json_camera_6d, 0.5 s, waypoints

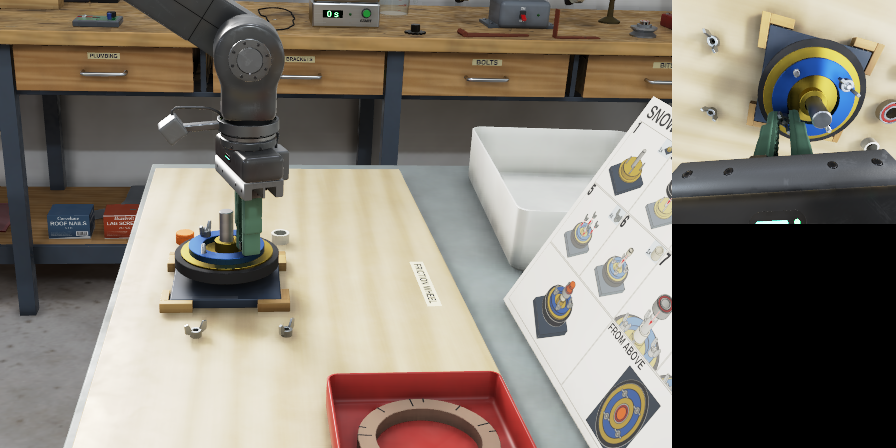R -104 21 1069, -4 93 37, -40 -35 84, 11. Base. Camera 500, 4 -93 -37
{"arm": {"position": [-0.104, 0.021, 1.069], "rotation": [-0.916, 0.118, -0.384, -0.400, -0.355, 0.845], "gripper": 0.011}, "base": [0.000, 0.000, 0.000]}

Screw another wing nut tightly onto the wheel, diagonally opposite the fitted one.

{"arm": {"position": [-0.104, 0.012, 1.065], "rotation": [-0.940, 0.093, -0.330, -0.340, -0.362, 0.868], "gripper": 0.026}, "base": [0.000, 0.000, 0.000]}
